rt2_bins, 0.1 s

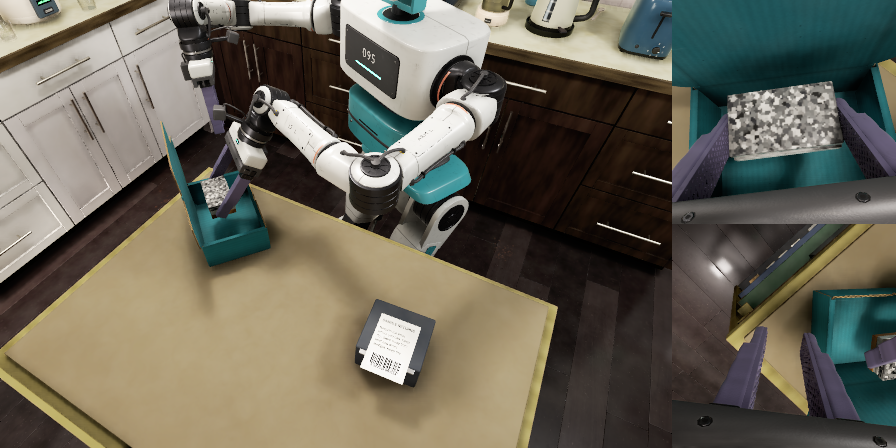R 466 -189 1022, 2 20 -98, 31 93 20, 34. L 551 -7 964, 59 -9 -80, -14 -99 0, 95. Base. Camera 675 717 1632, -35 -57 -75, -85 52 0

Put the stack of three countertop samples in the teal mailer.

0 128 128 128 128 128 128 187 128 127 116 128 128 128 87 128 128 128
